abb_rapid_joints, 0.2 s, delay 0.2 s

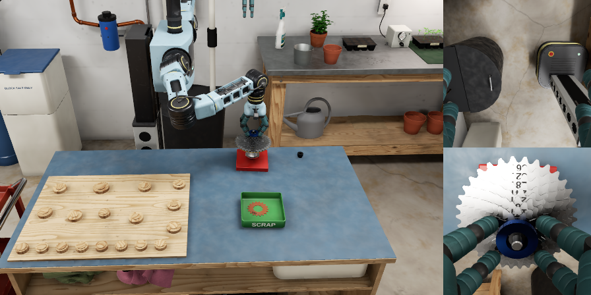R joints 29 80 -22 120 86 -101 -145, 386 -358 157, 0 0 -100, -100 0 0, 32, tips 19 -24 131, 19 24 131, -19 24 131, -19 -24 131. L joints 5 134 7 92 134 -98 96, 383 422 397, 0 0 -100, 0 -100 0, 112, tips 19 66 131, 19 -66 131, -19 -66 131, -19 66 131. Torso joints 754. Base. Camera 277 -1733 1031, -1 82 -57, 100 1 0
T_ROB_R: MoveAbsJ [28.9,79.5,-21.9,120.4,85.6,-101.1,-145.2], vmax, fine, tool0;
T_ROB_R: g_MoveTo 32.2;
T_ROB_R: Set_thumb [18.6,-24.0,131.2];
T_ROB_R: Set_index [18.6,24.4,131.4];
T_ROB_R: Set_middle [-18.6,24.4,131.1];
T_ROB_R: Set_ring [-18.6,-24.4,131.0];
T_ROB_L: MoveAbsJ [4.8,133.5,6.6,91.8,134.4,-98.3,96.0], vmax, fine, tool0;
T_ROB_L: g_MoveTo 111.7;
T_ROB_L: Set_thumb [18.6,66.1,131.1];
T_ROB_L: Set_index [18.6,-66.1,131.0];
T_ROB_L: Set_middle [-18.6,-66.1,131.0];
T_ROB_L: Set_ring [-18.6,66.1,131.0];
Set_torso [754.2];
Set_base [0.0,0.0,0.0];

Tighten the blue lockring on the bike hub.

T_ROB_R: MoveAbsJ [28.9,79.4,-21.9,120.4,85.6,-101.2,-142.9], vmax, fine, tool0;
T_ROB_R: g_MoveTo 21.4;
T_ROB_R: Set_thumb [18.6,-19.0,131.2];
T_ROB_R: Set_index [18.6,18.4,131.4];
T_ROB_R: Set_middle [-18.6,19.4,131.1];
T_ROB_R: Set_ring [-18.6,-19.4,131.0];
